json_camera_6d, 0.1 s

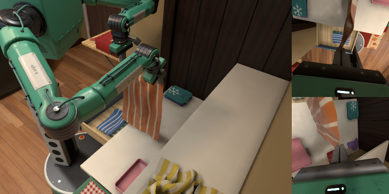R 64 -71 962, 29 40 87, 55 -82 19, 2. L -113 -172 1074, 2 71 71, -62 57 -55, 2. Base. Camera 1812, 3 -75 -66
{"right": {"position": [0.064, -0.071, 0.962], "rotation": [-0.787, -0.421, 0.451, 0.546, -0.816, 0.191], "gripper": 0.002}, "left": {"position": [-0.113, -0.172, 1.074], "rotation": [0.785, 0.426, -0.449, -0.619, 0.566, -0.545], "gripper": 0.002}, "base": [0.000, 0.000, 0.000]}

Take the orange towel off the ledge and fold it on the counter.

{"right": {"position": [0.068, -0.064, 0.963], "rotation": [-0.788, -0.420, 0.451, 0.545, -0.816, 0.192], "gripper": 0.000}, "left": {"position": [-0.115, -0.167, 1.081], "rotation": [0.786, 0.425, -0.448, -0.617, 0.567, -0.546], "gripper": 0.000}, "base": [0.000, 0.000, 0.000]}
